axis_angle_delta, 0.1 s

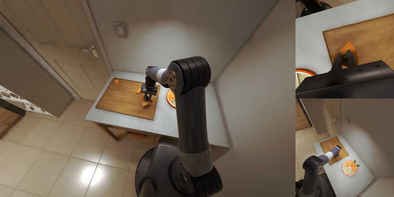R 393 345 93, -30 4 -95, -20 97 10, 19. Base. Camera 8 183 699, 54 22 -81, 38 -92 0

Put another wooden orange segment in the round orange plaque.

position: 2.2 -4.3 0.6; rotation: -0.17 -0.41 0.90 19.0; gripper: 0.0
